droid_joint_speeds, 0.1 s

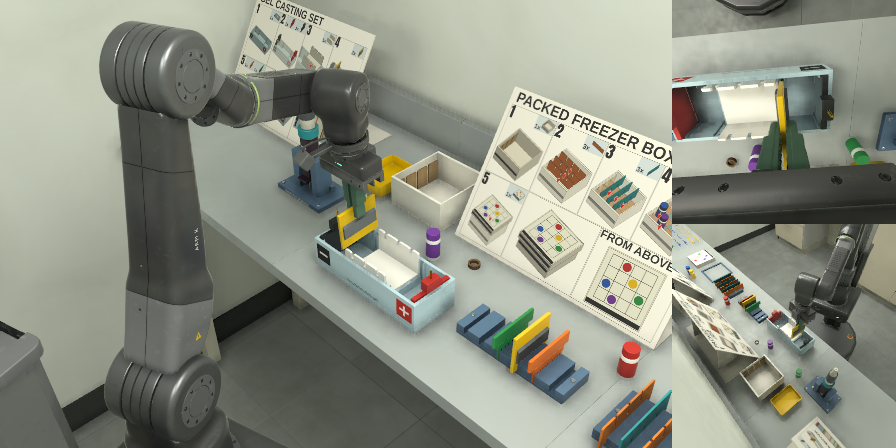R joints -4 23 88 -2 66 23, 520 -38 144, 5 -3 -100, 31 95 -1, 5. Torso joints 349. Camera -369 -595 906, 66 45 -60, 52 -85 -6

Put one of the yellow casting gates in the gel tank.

[0.00, 0.04, 0.03, 0.00, -0.07, 0.00, 1.00, 0.000]
